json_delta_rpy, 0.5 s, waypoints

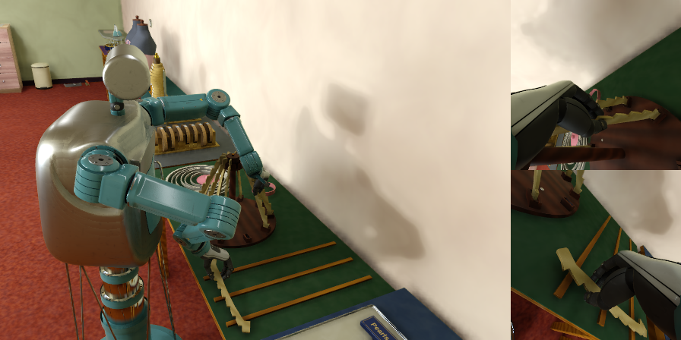R 334 -42 42, -2 -7 -100, 96 27 -4, 20, tips 15 31 124, 21 65 125, 4 66 125. L 495 290 187, -17 22 -96, -59 -81 -8, 8, tips 15 -34 124, 21 -57 126, 5 -57 125. Base. Camera 341 -1077 950, 9 89 -44, 100 -8 4

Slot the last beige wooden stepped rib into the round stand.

{"right": {"position": {"x": 17.1, "y": 20.1, "z": 47.6}, "rotation": {"roll": -6.4, "pitch": -3.7, "yaw": 7.8}, "grip": 0.05, "thumb": {"thumb_x": 1.0, "thumb_y": 15.0, "thumb_z": -4.6}, "index": {"index_x": -0.5, "index_y": -9.6, "index_z": -2.7}, "middle": {"middle_x": 0.2, "middle_y": -6.0, "middle_z": -2.0}}, "left": {"position": {"x": 8.8, "y": -13.7, "z": 46.9}, "rotation": {"roll": 0.0, "pitch": 0.7, "yaw": -1.5}, "grip": 0.18, "thumb": {"thumb_x": 0.0, "thumb_y": 3.4, "thumb_z": 0.0}, "index": {"index_x": 0.0, "index_y": -6.4, "index_z": 0.0}, "middle": {"middle_x": 0.0, "middle_y": -5.5, "middle_z": 0.0}}, "base": {"forward": 0.0, "left": 0.1, "turn_left": 0.0}}
